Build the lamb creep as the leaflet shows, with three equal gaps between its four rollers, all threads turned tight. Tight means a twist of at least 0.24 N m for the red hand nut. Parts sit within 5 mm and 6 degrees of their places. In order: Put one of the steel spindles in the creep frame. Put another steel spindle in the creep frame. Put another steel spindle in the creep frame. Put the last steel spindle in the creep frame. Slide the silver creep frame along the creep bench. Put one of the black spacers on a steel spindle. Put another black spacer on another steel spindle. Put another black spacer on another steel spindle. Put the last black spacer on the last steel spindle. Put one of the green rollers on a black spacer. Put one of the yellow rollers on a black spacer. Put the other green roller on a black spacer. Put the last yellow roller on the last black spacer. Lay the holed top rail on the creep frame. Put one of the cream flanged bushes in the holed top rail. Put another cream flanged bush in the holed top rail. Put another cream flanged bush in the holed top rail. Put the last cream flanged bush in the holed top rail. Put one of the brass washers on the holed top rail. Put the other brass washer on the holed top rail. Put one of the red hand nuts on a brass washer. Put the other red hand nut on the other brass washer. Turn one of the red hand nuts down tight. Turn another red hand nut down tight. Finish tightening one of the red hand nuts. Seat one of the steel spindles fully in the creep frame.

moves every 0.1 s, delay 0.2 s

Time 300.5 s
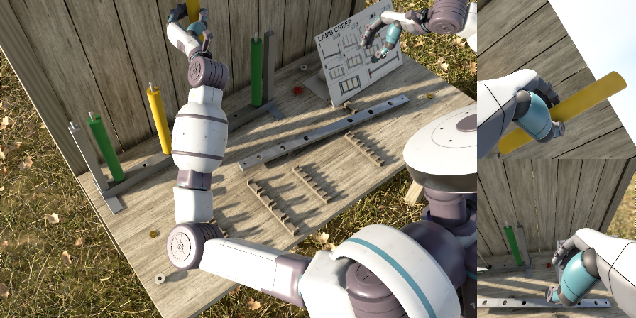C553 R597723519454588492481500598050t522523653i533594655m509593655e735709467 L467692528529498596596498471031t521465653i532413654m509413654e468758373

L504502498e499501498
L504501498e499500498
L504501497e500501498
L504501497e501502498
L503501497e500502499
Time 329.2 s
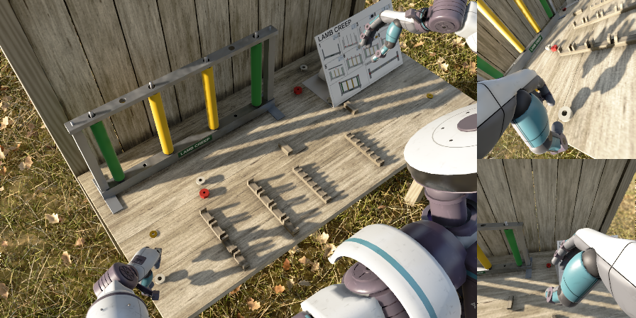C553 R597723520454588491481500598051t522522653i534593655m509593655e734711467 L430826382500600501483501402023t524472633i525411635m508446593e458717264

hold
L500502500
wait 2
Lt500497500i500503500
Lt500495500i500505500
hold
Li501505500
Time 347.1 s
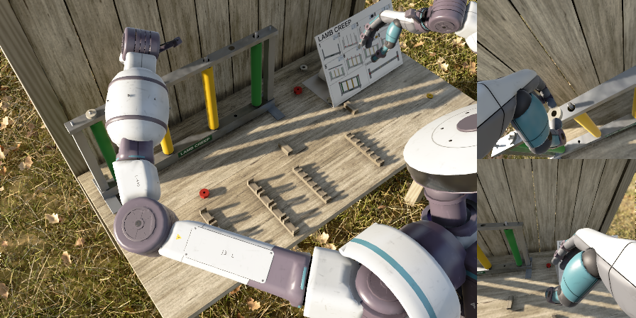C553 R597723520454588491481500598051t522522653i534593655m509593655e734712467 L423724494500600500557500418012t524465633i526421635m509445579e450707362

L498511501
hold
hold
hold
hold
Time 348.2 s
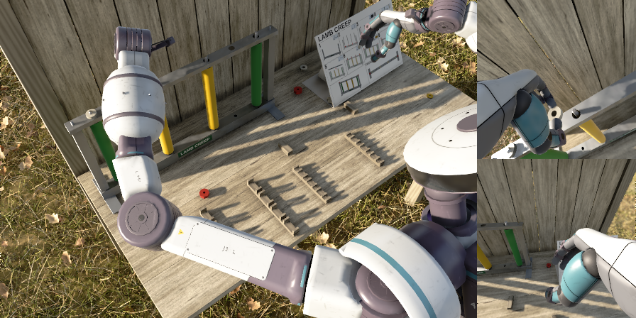C553 R597723520454588491481500598051t522522653i534593655m509593655e734711467 L422727494500600501557501418012t524465633i526421635m509445579e451708363

L501500501
L503500502e500496500
L504501503
L504501503
L505501503
L505501503
L504501503
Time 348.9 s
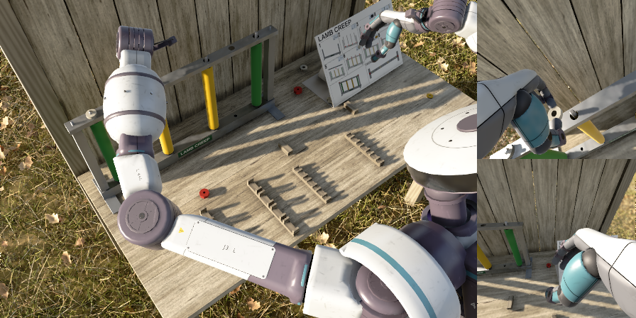C553 R597723520454588491481500598051t522522653i534593655m509593655e734712467 L423727495500600501557501418012t524465633i526421635m509445579e451707364

L504501503
L504501503
L504501503
L504502503
L504502503
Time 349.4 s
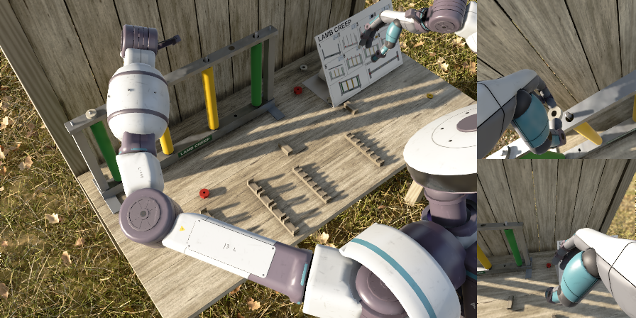C553 R597723520454588491481500598051t522522653i534593655m509593655e734712467 L426728497500600501557501418012t524465633i526421635m509445579e451708365

L504501503
L504501503
L504501503
L504501503
L504501502
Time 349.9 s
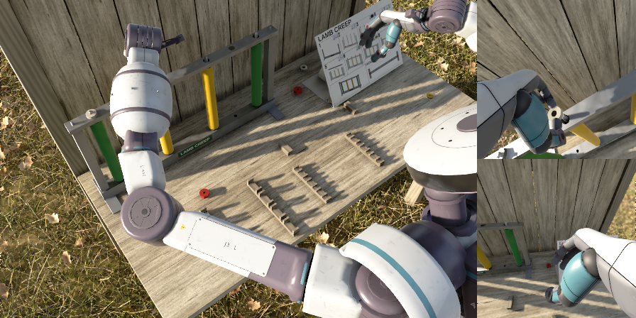C553 R597723520454588491481500598051t522522653i534593655m509593655e734712467 L428728499500600501557501418012t524465633i526421635m509445579e452708366

L502502501
L500503500
L500503500
L500504500
L500505500
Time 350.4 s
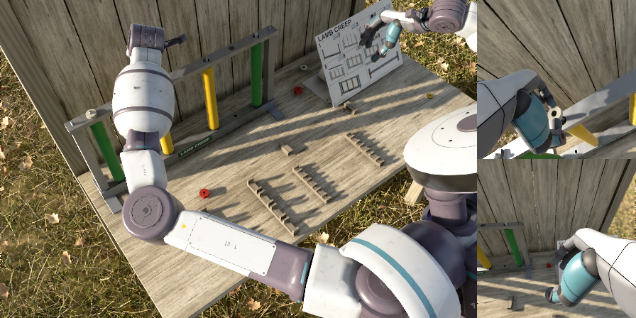C553 R597723520454588491481500598051t522522653i534593655m509593655e734712467 L429729499500600501557501418012t524465633i526421635m509445579e452709367

L500505500
L500505500
L500505500
L500505499
L500505499
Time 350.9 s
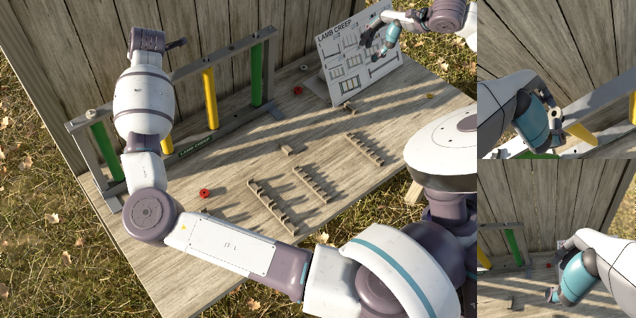C553 R597723520454588491481500598051t522522653i534593655m509593655e734712467 L429732499500600501557501418012t524465633i526421635m509445579e452710366

L500505499
L500505500
L500505500
L500506500
L500506500
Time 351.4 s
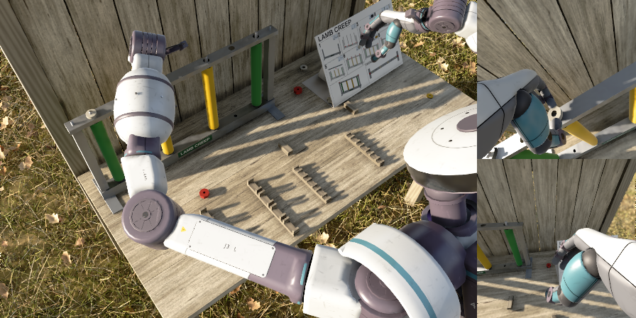C553 R597723520454588491481500598051t522522653i534593655m509593655e734712467 L429735499500600501557501418012t524465633i526421635m509445579e452712366

L500505500
hold
hold
hold
hold
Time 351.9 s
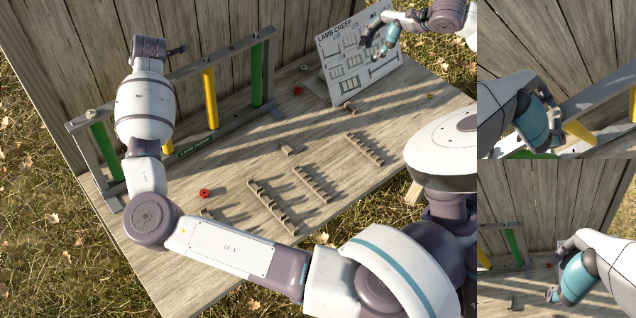C553 R597723520454588491481500598051t522522653i534593655m509593655e734712467 L429737499500600501557501418012t524465633i526421635m509445579e452713366

Lt500496499i501507497m500499499
Lt500499500i500503499m500499500
Lt500501500i500499500m500501500
Lm500501501
Lt500501499i500499500
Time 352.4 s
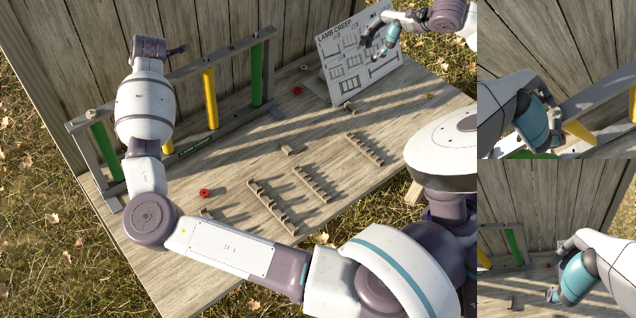C553 R597723520454588491481500598051t522522653i534593655m509593655e734712467 L429736499500600501557501418013t524466634i526420635m509444579e452713366

hold
Lt500503500i499497500
Lt500506500i499494499m500500504
Li499493499m500500507
Lt500502500i499497500m500501509
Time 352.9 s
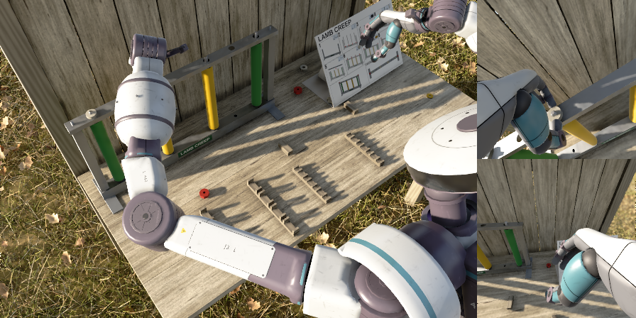C553 R597723520454588491481500598051t522522653i534593655m509593655e734712467 L429736499500600501557501418018t524469633i525416635m509445580e452713366

Lt500499500m500500508
Lt500498500i500501500m500500506
L500499500
Lm500500502
L500498500
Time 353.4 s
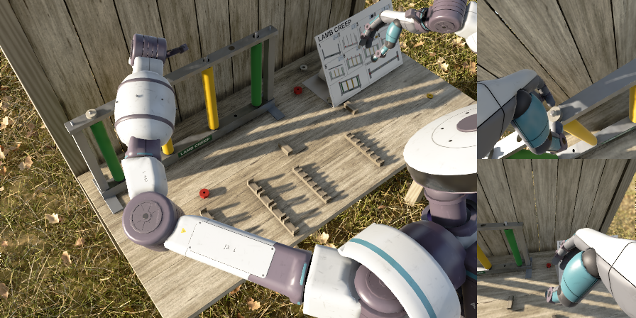C553 R597723520454588491481500598051t522522653i534593655m509593655e734712467 L429736499500600501557501418021t524471633i525413635m509446592e452712366

L500495500
L500489500
L500483500e500488500
L501480500
L504476497
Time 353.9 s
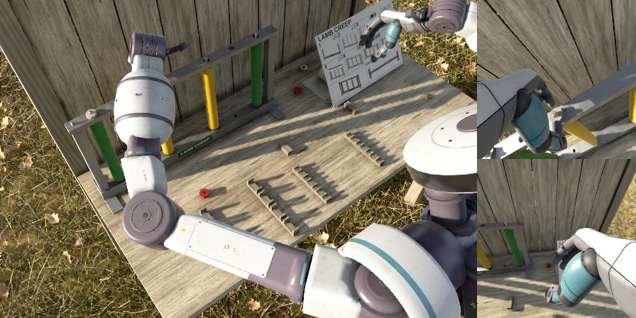C553 R597723520454588491481500598051t522522653i534593655m509593655e734712467 L429732499500600501557501418020t524470633i525413635m509446592e452710366

L512476494
L529484484
L545495475
L555505474501501499500e491506475
L558511480502501497500
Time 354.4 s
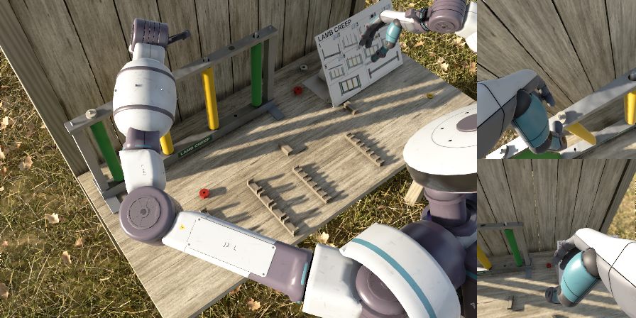C553 R597724520453588491481500598051t522522653i534593655m509593655e734712467 L437724495499600501557501418020t524470633i525413635m509446592e450707361

L558519492502501494500
L556527503503502492500
L554531513505502491500
L551532518506502490500e505524509
L549532520506503490500e507524511
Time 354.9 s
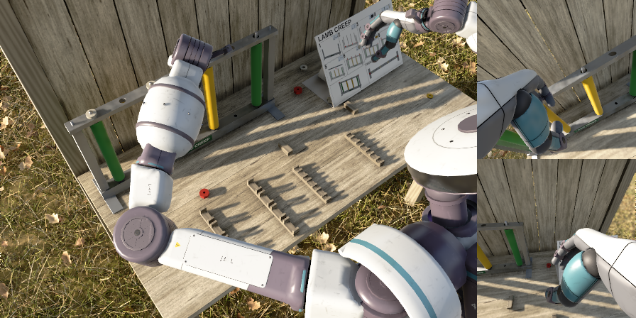C553 R597723520454588491481500598051t522522653i534593655m509593655e734711467 L469734491508599507555502416020t524470633i525413635m509446592e449716358

L549532520506503490500e508526512
L549533521507503490500e509528512
L549534521507502490500
L549532521507502490500
L548533521507502490500
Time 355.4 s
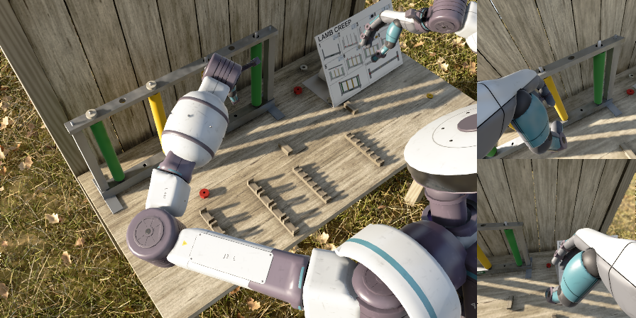C553 R597723520454588491481500598051t522522653i534593655m509593655e734711467 L496750502526595517551502414020t524470633i525413635m509446592e454729364

L548533521507503490500e516534513
L549533521507503490500e517533513
L549533521508502490500e519534513
L549534521508502490500
L548533521507502490500
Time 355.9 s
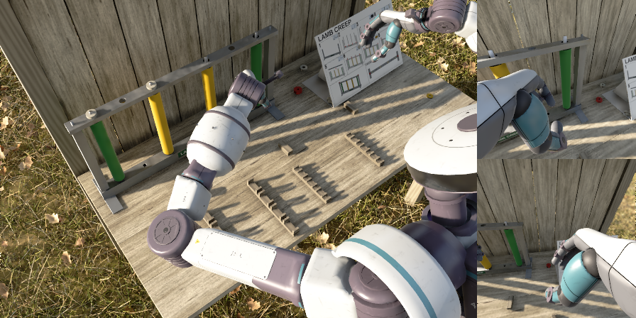C553 R597723520454588491481500598051t522522653i534593655m509593655e734711467 L519765513541588526548503412020t524470633i525413635m509446592e462747372

L548533521507502490500
L549534521507502490500e530536513
L549534521507502491500e532535513
L549533522508502491500e534536512
L547534521508502491500e537537511
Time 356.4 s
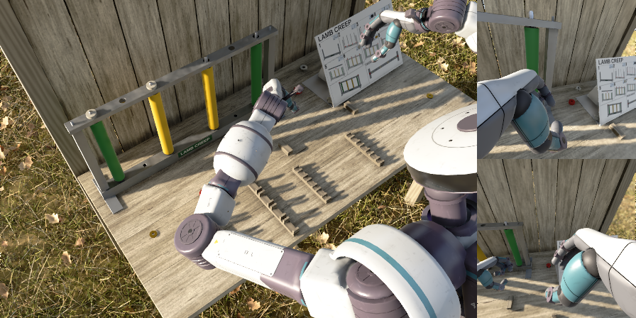C553 R597723520454588491481500598051t522522653i534593655m509593655e734711467 L545782524557575533545506411020t524470633i525413635m509446593e477765380

L541529518506502492500e534531509
L532522514505501493500e528524507
L522516510504500495500
L514511507503500497500
L507504504
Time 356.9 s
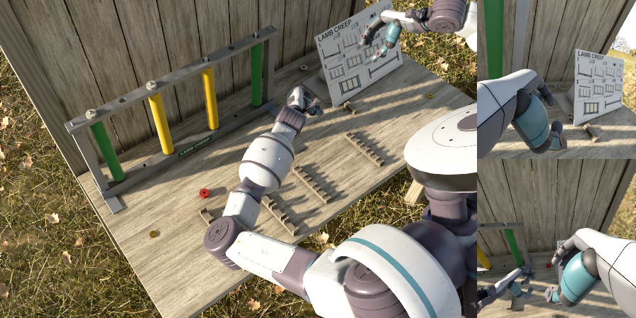C553 R597723520454588491481500598051t522522653i534593655m509593655e734711467 L566796534568563538543509410020t524470633i525413635m509446593e492779385

hold
L500500500
hold
B501500500
B510499500
B525497499
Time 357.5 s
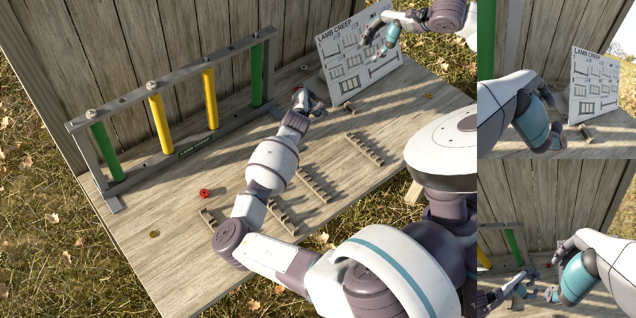C553 R597723520454588491481500598051t522522653i534593655m509593655e734711467 L569797535569561540543510410020t524470633i525413635m509446593e494780386

B538495498
B543495498
B537496499
B521498499
hold
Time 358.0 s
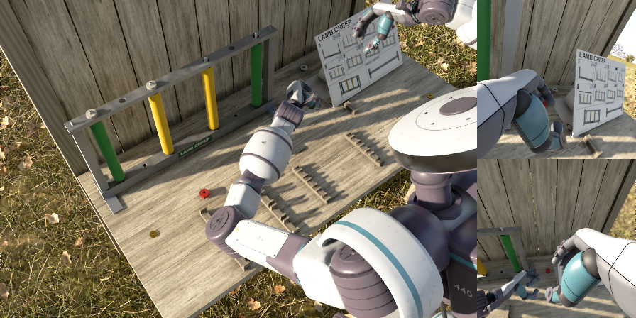C553 R589725536454588491482500598051t522522653i534593655m509593655e726711482 L561799552569561539542509410020t524470633i525413635m509446593e486780401

hold
hold
hold
hold
hold
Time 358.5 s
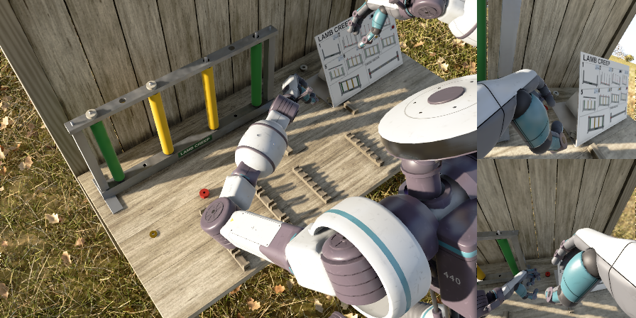C553 R590723535453588492482499598051t522522653i534593655m509593655e726711482 L562796551569561539542510410020t524470633i525413635m509446593e486780402

hold
hold
hold
hold
L500509505
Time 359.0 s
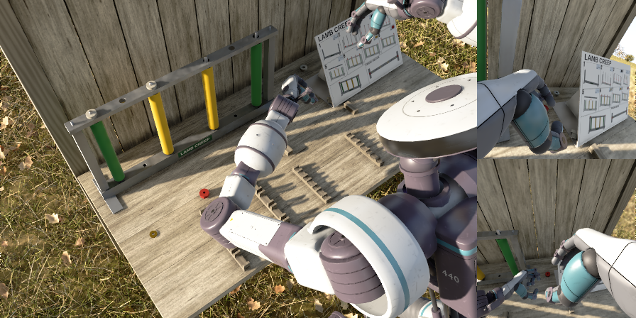C553 R589723535453588492482500598051t522522653i534593655m509593655e726711483 L561797552569561539542510410020t524470633i525413635m509446593e485780402

L501518510
L503530515
L503536519
L503535518
L502528515e513499512
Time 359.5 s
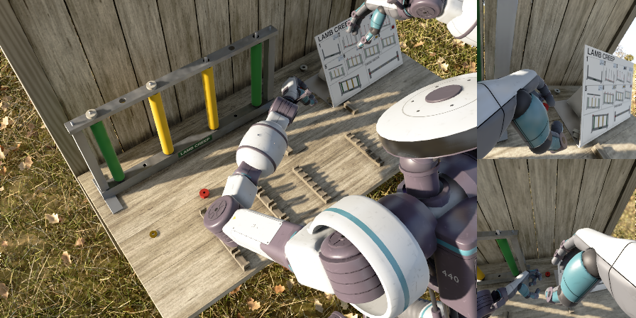C553 R589723536454588492482500598051t522522653i534593655m509593655e726711483 L562808558569561539542510410020t524470633i525413635m509446593e491782406

L501519510499499500500e509498509
L500513507
hold
L501502501
L500500500
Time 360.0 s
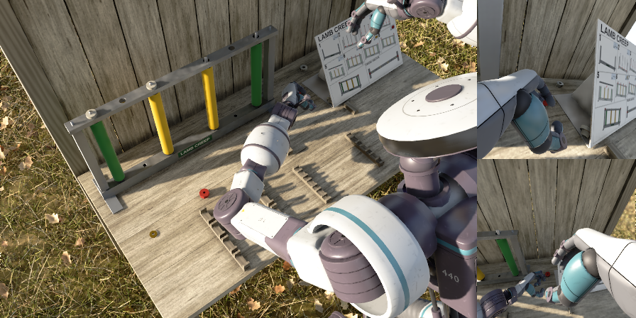C553 R589723536454588491482500598051t522522653i534593655m509593655e726711483 L562817563569561539543509410020t524470633i525413635m509446593e495781410

hold
L500500500500501500500
L502500501500502501500
L504500502499504503500
L508500503498507506500
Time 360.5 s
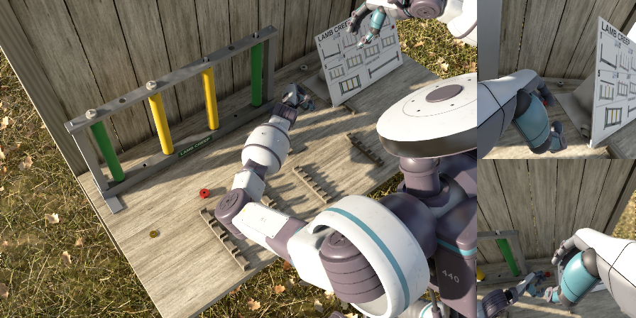C553 R589723536453588491482500598051t522522653i534593655m509593655e726711483 L563817563569561538542509410020t524470633i525413635m509446593e495781411

L509499504497510507500
L510501504496511508500
L509502504496512508500
L511502504497512507500
L511501505498512506500
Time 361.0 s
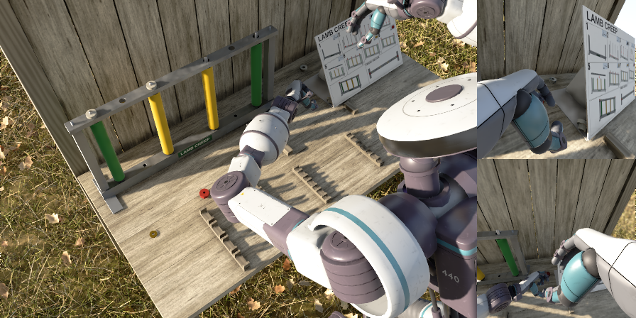C553 R589723536454588491482500598051t522522653i534593655m509593655e726711483 L567819564567570525527509404020t524470633i525413635m509446593e492765422

L512502505498512505500
L513502506498513504500
L514504505498514504500
L514504505499514503500
L514504505500513502500
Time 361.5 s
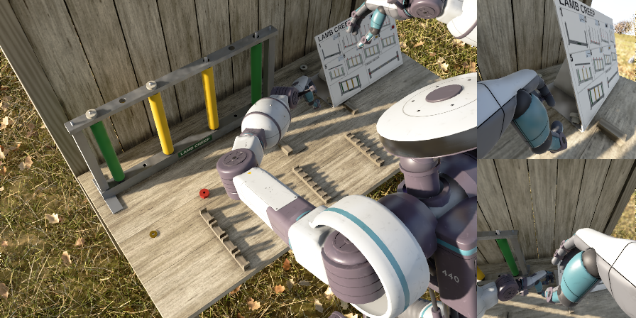C553 R589723536454588491482500598051t522522653i534593655m509593655e726711483 L573820566563577506502506400020t524470633i525413635m509446593e501759431

L514504505500513502500e532498516
L513505505500512501500e530493517
L510503505500509500500e526492515
L507503502500506500500e520496509
L504500502500504500500e514497506
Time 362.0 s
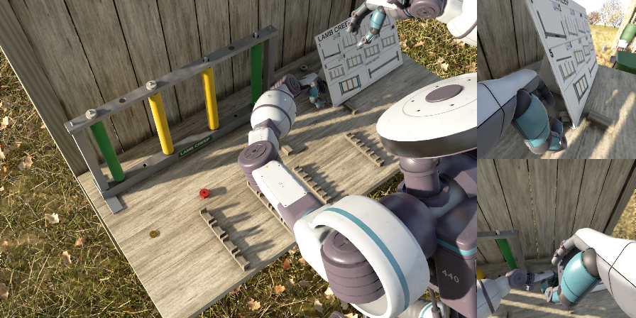C553 R589723536454588491482500598051t522522653i534593655m509593655e726712483 L579822568561579493482506402020t524470633i525413635m509446593e516759439

Le508499503
hold
hold
hold
L501501500
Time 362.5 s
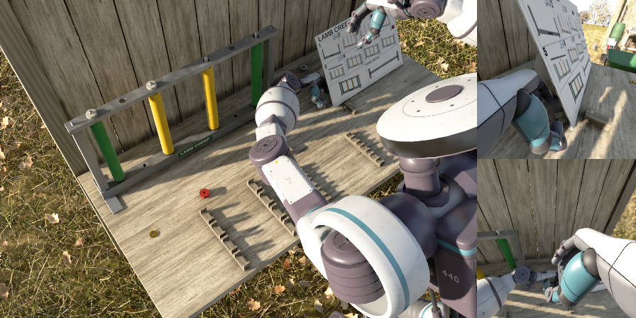C553 R589723536453588491482500598051t522522653i534593655m509593655e726711483 L581823569561579490477506403020t524470633i525413635m509446593e520758440

L502502500
L503503499
L503505499
L503505499
L504505500
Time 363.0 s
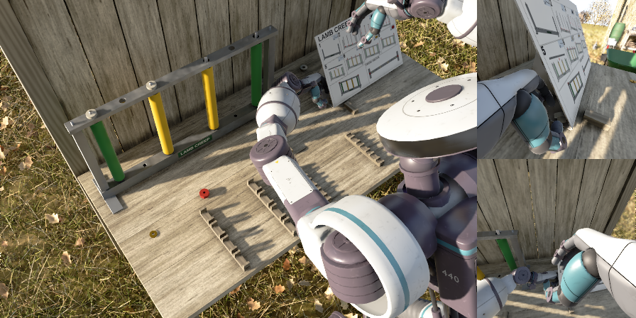C553 R589723536453588491482500598051t522522653i534593655m509593655e726711483 L582824568561579490477506403020t524470633i525413635m509446593e521759440

L503505500
L504505499
L504504499
L504504499
L503504500
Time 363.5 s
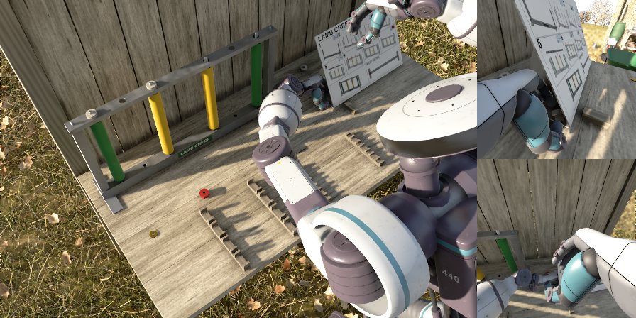C553 R589723536453588491482500598051t522522653i534593655m509593655e726711483 L584826568561579490477506403020t524470633i525413635m509446593e523760440

L504505500
L504504500
L504505499
L503504499
L502503499
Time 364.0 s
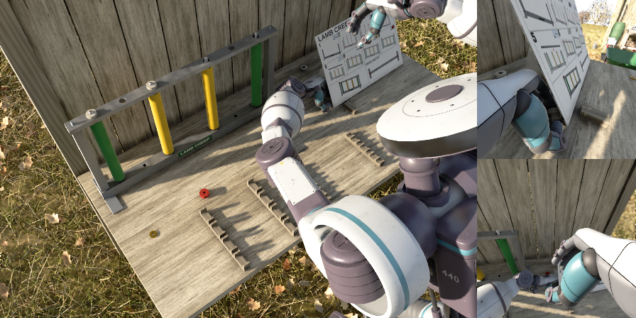C553 R589723536453588491482500598051t522522653i534593655m509593655e726711483 L586829568561579490477506403020t524470633i525413635m509446593e525761440

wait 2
Lt500499500i500501500
Lt500496500i500505500
hold
Lt500496500i500505500
Li500505500
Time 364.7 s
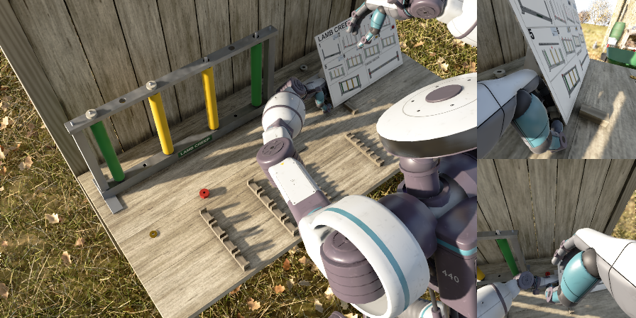C553 R589723536453588491482500598051t522522653i534593655m509593655e726711483 L586829568561579490477506403016t524468633i526417635m509446593e526761440

Lt500498500
Lt500498500i500505500
Lt500497500i500505500
Lt500497500
Lt500497500i500505500
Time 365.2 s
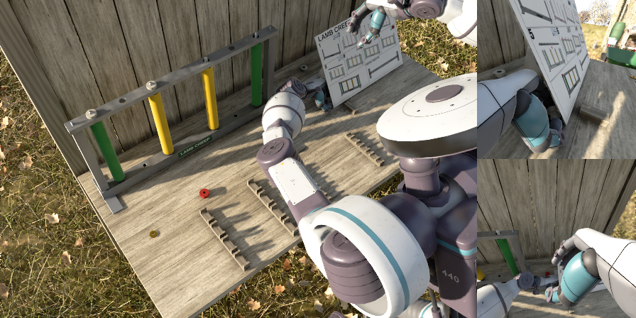C553 R589723536453588491482500598051t522522653i534593655m509593655e726711483 L586829568561579490477506403008t524463633i526424635m509446593e526761440

Lt500501500i500505500
Lt500500499i500501499
L500501500t501497498i501503497m500500497
Lt501494497i501503497m500501496
Lt501495498
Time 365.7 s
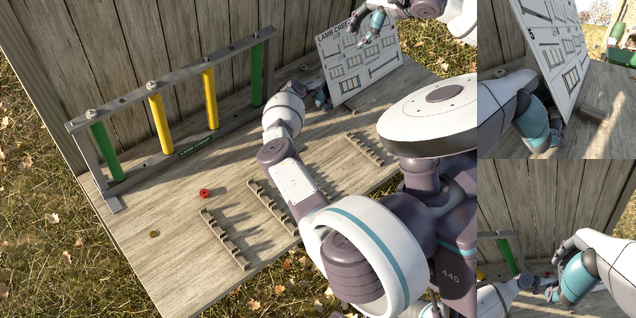C553 R589723536453588491482500598051t522522653i534593655m509593655e726711483 L586829568561579490477506403007t524463633i527426635m509446591e526761440

Lt500494499i501506498m500500496
Lm500500496
L498500500m500500496
L497500500m500500496
L495499500m500500496
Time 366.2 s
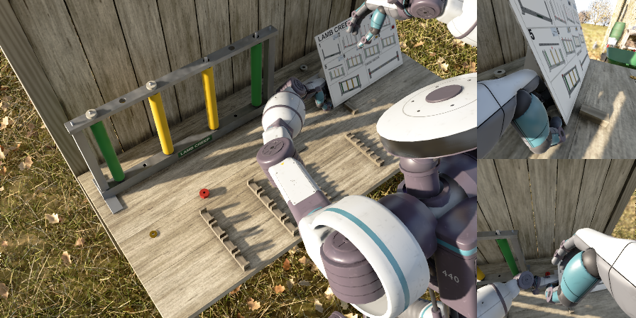C553 R589723536453588491482500598051t522522653i534593655m509593655e726711483 L586829568561579490477506403005t525461633i527426636m509446585e526761440

L494498499m500500496
L491497497m500499497
L489496495
L486495491
L483495486m500499498e467501488
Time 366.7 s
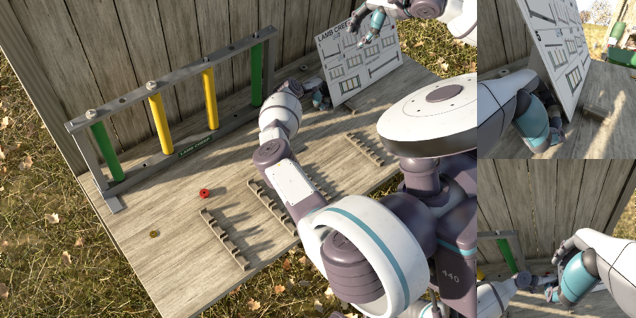C553 R589723536453588491482500598051t522522653i534593655m509593655e726711483 L582828566561579490477506403005t524461633i527427636m509445580e521762439

L482493476
L483490465500501500500
L487489457
L491490454e447496469
L493494454e453495470
